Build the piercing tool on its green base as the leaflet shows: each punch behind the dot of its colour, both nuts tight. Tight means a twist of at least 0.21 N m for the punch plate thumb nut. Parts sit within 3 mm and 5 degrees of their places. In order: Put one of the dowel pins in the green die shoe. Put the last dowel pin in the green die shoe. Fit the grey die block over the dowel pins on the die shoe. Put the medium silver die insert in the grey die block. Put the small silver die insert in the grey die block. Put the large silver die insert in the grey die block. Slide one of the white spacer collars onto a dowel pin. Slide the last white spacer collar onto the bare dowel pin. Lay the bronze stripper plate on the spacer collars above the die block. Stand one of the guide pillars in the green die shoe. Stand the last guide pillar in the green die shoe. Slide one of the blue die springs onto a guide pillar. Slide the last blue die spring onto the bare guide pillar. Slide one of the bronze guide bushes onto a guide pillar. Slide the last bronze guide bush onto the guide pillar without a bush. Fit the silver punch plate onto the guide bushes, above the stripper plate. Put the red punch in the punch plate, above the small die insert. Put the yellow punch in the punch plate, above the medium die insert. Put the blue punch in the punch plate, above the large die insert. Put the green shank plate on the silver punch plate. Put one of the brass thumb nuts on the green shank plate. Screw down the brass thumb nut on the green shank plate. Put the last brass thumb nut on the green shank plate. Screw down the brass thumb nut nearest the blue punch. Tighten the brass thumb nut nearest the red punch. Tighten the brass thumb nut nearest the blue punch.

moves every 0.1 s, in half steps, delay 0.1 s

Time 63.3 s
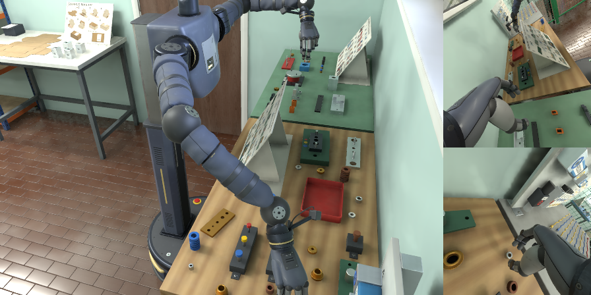C535 R537707384500600500527500404030t515525625i524570626m506569625r490540566l479539560e471613438 L587646641500600500497500600057t515489624i524418625m506417626r490460566l479460559e521604703

R499534499499500501500
R501528499
R500516500
hold
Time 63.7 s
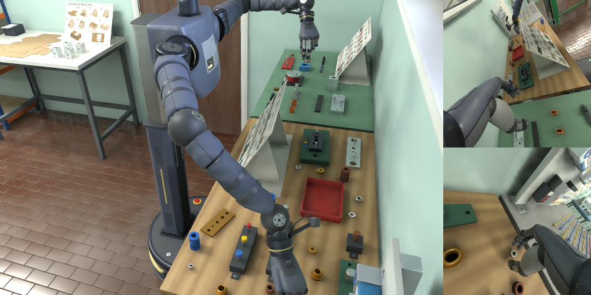C535 R537714384499600500527500404030t515525625i524570626m506569625r490540566l479539560e475617440 L587646641500600500497500600057t515489624i524418625m506417626r490460566l479460559e521604703

hold
Rt500507500i500495500m500495500
Rt500508500i500494500
Rt500508500i500494500m500494500
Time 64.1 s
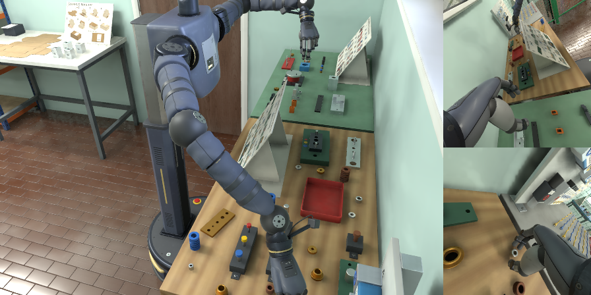C535 R537715384499600500527500404028t515526625i524569626m506568626r490540566l479539560e475617440 L587646641500600500497500600057t515489624i524418625m506417626r490460566l479460559e521604703

Rt500507500i500494500m500494500
Rt500506500i500494500m500494500
Rt500506500i500494500m500494500
Rt500504498i499498499m500498499
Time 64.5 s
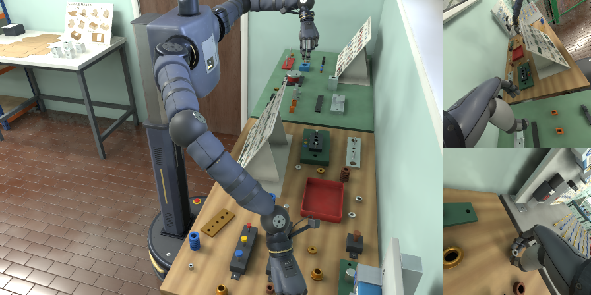C535 R537715384499600500527500404013t515534625i524562626m506562626r490540566l479539560e475617440 L587646641500600500497500600057t515489624i524418625m506417626r490460566l479460559e521604703

Rt501509496i499497498m500497497r500500497l500500498
Rl501500497
Rr500500497
Rt501507498i499496499m500497499r500500497l501500497
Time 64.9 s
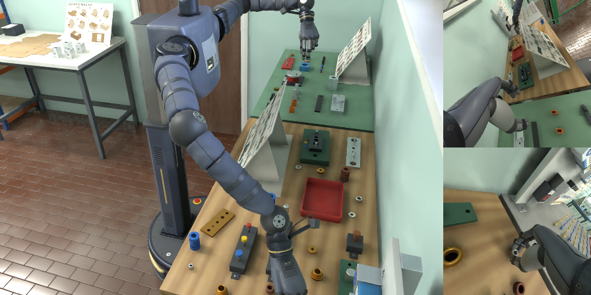C535 R537715384499600500527500404011t515535624i524561625m506561625r490540564l479539558e475617440 L587646641500600500497500600057t515489624i524418625m506417626r490460566l479460559e521604703

hold
Rr500500497l500500498
hold
Rr499501498l500501498
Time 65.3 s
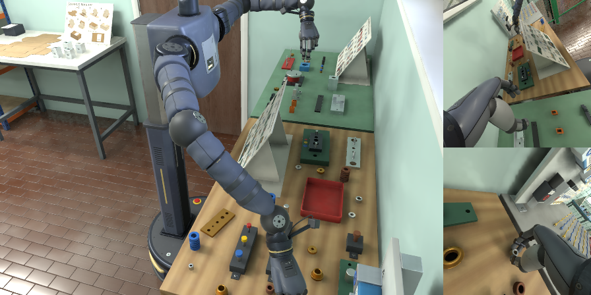C535 R537715384499600500527500404011t515535624i524561626m507561625r491540560l479539555e475617440 L587646641500600500497500600057t515489624i524418625m506417626r490460566l479460559e521604703

hold
R503498500
Rr500501499l500501499
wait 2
R499482501
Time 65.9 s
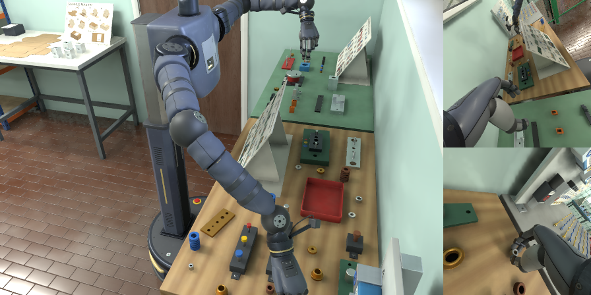C535 R538714384499600500527500404011t515535624i524561626m507561625r490542559l478541553e475617440 L587646641500600500497500600057t515489624i524418625m506417626r490460566l479460559e521604703

R499466501
R499460499
R499466499
R500482500
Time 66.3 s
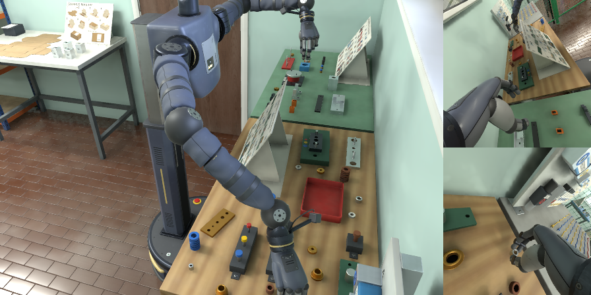C535 R537709384500600499527500404011t515535624i524561626m507561625r490542558l479541553e472614439 L587646641500600500497500600057t515489624i524418625m506417626r490460566l479460559e521604703

hold
hold
hold
hold
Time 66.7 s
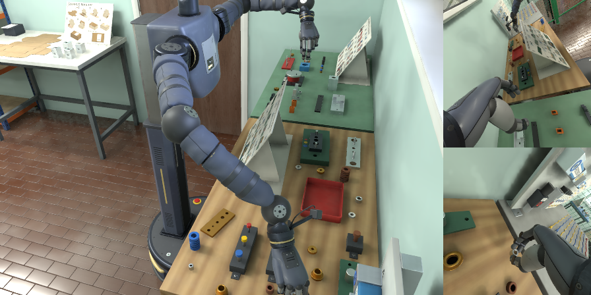C535 R538706384500600500527500404011t515535624i524561626m507561625r490542558l479541553e471613438 L587646641500600500497500600057t515489624i524418625m506417626r490460566l479460559e521604703

R500478506500498500500
R500456514500494500500
R499448542500486500500
R500450572500478500500
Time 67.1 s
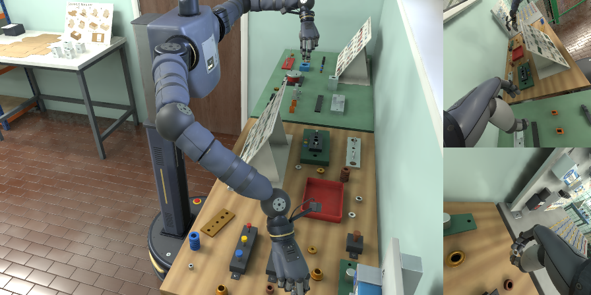C535 R537700386499600499530500405011t515535624i524561626m507561625r490542558l479541553e468611438 L587646641500600500497500600057t515489624i524418625m506417626r490460566l479460559e521604703

R499454589501474499500
R500458596501470499500
R503462599500468500500
R504464601501470501500
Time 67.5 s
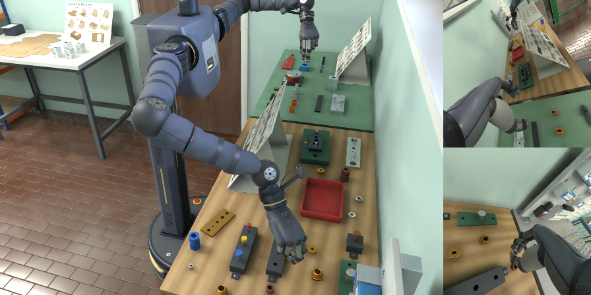C535 R538690406500600499550499413011t515535624i524561626m507561625r490542558l479541553e454607437 L587646641500600500497500600057t515489624i524418625m506417626r490460566l479460559e521604703

R504466601501468501500
R507468601503468500500
R511472602503468500500
R514474602500466500500
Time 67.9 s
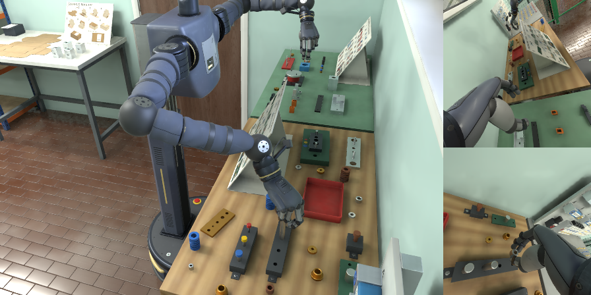C535 R539683428500600500569499427011t515535624i524561626m507561625r490542558l479541553e447606437 L587646641500600500497500600057t515489624i524418625m506417626r490460566l479460559e521604703

R517476602500466500500
R520478602501466501500e521492496
R521480601501466501500e531492495
R523478602503466500500e535492497
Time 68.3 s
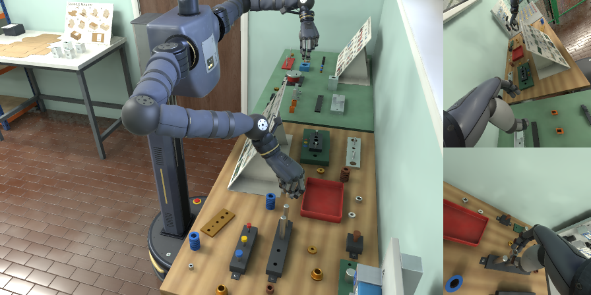C535 R543678451500600499585500447011t515535624i524561626m507561625r490542558l479541553e448605437 L587646641500600500497500600057t515489624i524418625m506417626r490460566l479460559e521604703

R524478601503466500500e541494500
R527478601500466500500e554490501
R529482600500466500500e562488502
R531488600500466500500e572490506
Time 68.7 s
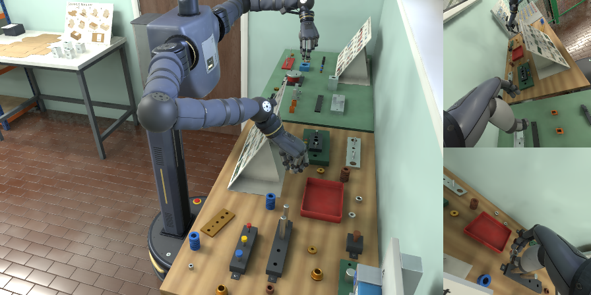C535 R549673473500600499596500471011t515535624i524561626m507561625r490542558l479541553e458604437 L587646641500600500497500600057t515489624i524418625m506417626r490460566l479460559e521604703

R534494600501466499500e575492509
R537500600503466500500
R540506597501466501500
R541510596500466500500t500506499m499496499
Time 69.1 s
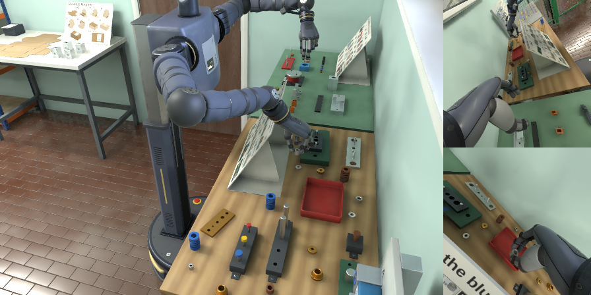C535 R555672493500600500600500494011t515535624i524561626m507561625r490542558l479541553e475602439 L587646641500600500497500600057t515489624i524418625m506417626r490460566l479460559e521605703

R546512595501466499500e592496536
R549512592501466499500
R549514592500468500500
R549516592500468500500
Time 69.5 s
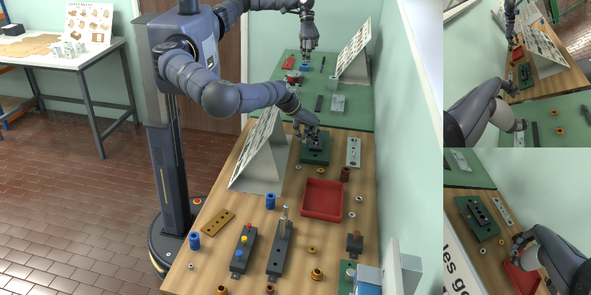C535 R565674514500600500598500520011t514535625i524560625m506561625r490542558l479541553e496601446 L587646641500600500497500600057t515489624i524418625m506417626r490460566l479460559e521603703

R551514592501466499500e579504557 Le500502500
R553514591501466499500e576502566
R556514588501468499500e572500570
R556518585501468499500
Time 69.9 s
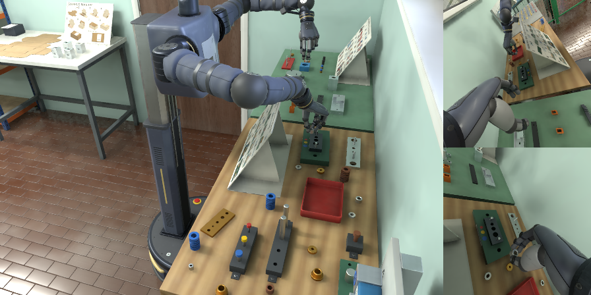C535 R578679537499600500588501547011t514535625i524560625m506561625r490542558l479541553e514602460 L587646641500600500497500600057t515489624i524418625m506417626r490460566l479460559e521604703

R556528582501468499500
R555542575500470500500
R551552565501474499500
R542562553500480497500
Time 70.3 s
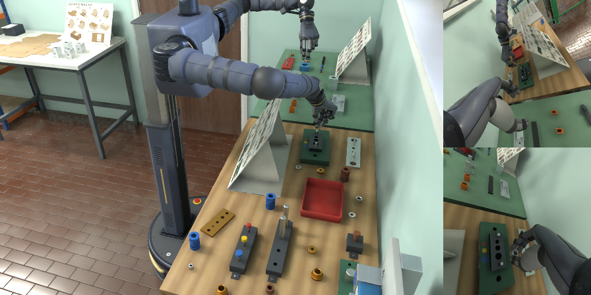C535 R590686554499600500575501566011t514535625i524560625m506561625r490542558l479541553e527605477 L587646642500600500497500600057t515489624i524418625m506417626r490460566l479460559e521604703

R519572532500488497500e517550544
R495572513e505542523
R477552502e497526503
R470528501e496512496
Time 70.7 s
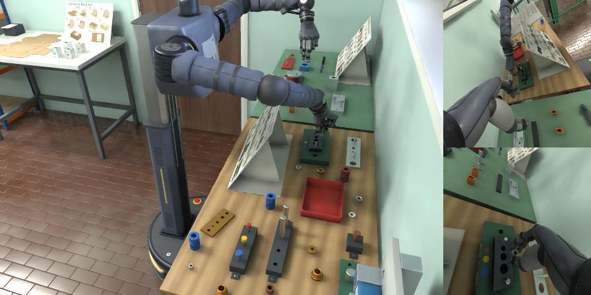C535 R593701561500600500569500572011t514535625i524560625m506561625r490542558l479541553e532616487 L587646642500600500497500600057t515489624i524418625m506417626r490460566l479460559e521604703

R479512498
R492504500
hold
hold
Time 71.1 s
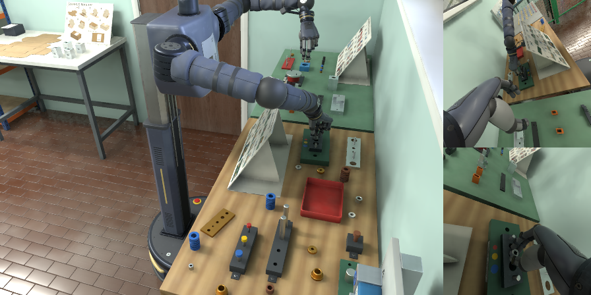C535 R589703561501600500570500572011t514535625i524560625m506561625r490542558l479541553e531617486 L587646641500600500497500600057t515489624i524418625m506417626r490460566l479460559e521603703

hold
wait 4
R499498499
hold
hold
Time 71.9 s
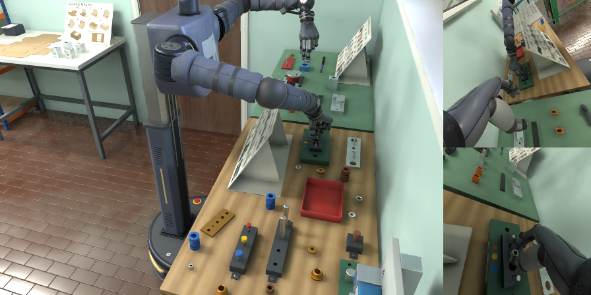C535 R589703561500600500570500572011t514535625i524560625m506561625r490542558l479541553e531617486 L587646642500600500497500600057t515489624i524418625m506417626r490460566l479460559e521604703

hold
R503502500
R503504500500500503500
R500506500
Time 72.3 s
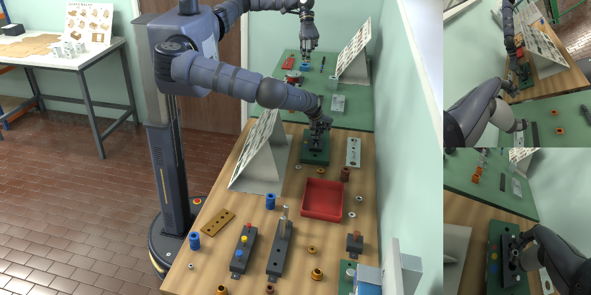C535 R589703561500600500570500572011t514535625i524560625m506561625r490542558l479541553e531617486 L587646641500600500497500600057t515489624i524418625m506417626r490460566l479460559e521604703

R500506500
R500508500
R500508500
hold
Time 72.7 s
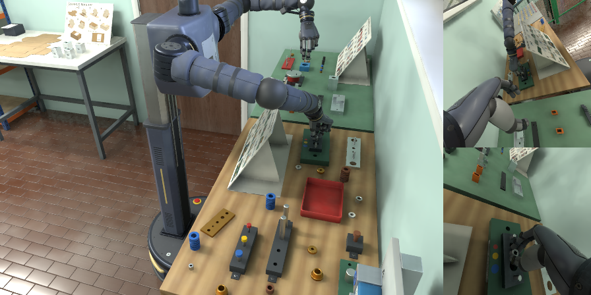C535 R589705561499600500570501572011t514535625i524560625m506561625r490542558l479541553e531618487 L587646641500600500497500600057t515489624i524418625m506417626r490460566l479460559e521604703

hold
R499498499
R499494499
hold
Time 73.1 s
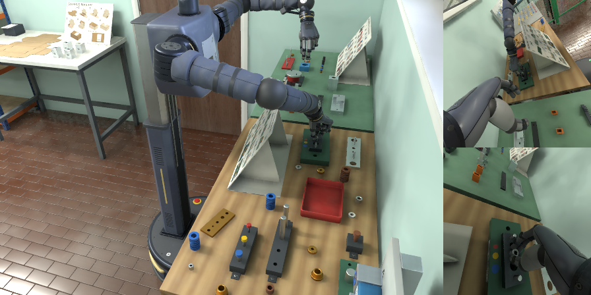C535 R589705561499600500570501572011t514535625i524560625m506561625r490542558l479541553e531619487 L587646642500600500497500600057t515489624i524418625m506417626r490460566l479460559e521604703

R503498500
hold
R500502500
R499506501
